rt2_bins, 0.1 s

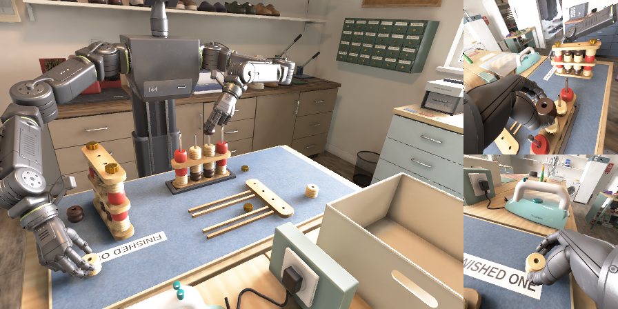R 656 -379 49, 4 50 -87, 100 -10 -1, 41, tips 12 12 104, 20 65 105, 5 66 105, -8 34 56, -18 33 50. L 433 26 217, -25 -35 -90, -82 57 0, 31, tips 14 -14 105, 20 -58 105, 6 -58 105, -8 -36 47, -18 -35 43. Base. Camera 1161 -347 526, -75 48 -45, 51 86 5

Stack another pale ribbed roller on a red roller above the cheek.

0 128 128 128 128 128 128 149 128 130 128 128 126 128 128 127 128 128 128 128 128 128 128 128 128 128 128 128 128 204 128 128 128 128 128 128 128 128 128 128 128 128 128 128 128 128 128 128
